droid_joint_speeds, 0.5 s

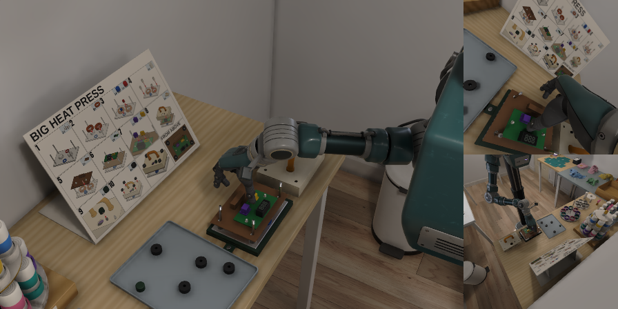R joints 7 30 -26 107 7 -70 40, 500 -173 103, 0 -2 -100, 99 -11 0, 71, tips 15 -1 126, 19 95 127, 5 76 122, -10 40 66, -22 39 60. Torso joints 843. Base. Camera 72 631 1024, 35 -66 -66, -88 -47 -1

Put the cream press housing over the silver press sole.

[0.00, 0.00, 0.00, 0.01, 0.00, 0.00, 0.00, 0.00, 0.000, 0.001, 0.000, 0.006, 0.007, -0.002, 0.000, 0.005, 0.001, 0.000, 0.000, 0.000, 0.000, 0.000, 0.000, 0.000, 0.000, 0.000, 0.000]
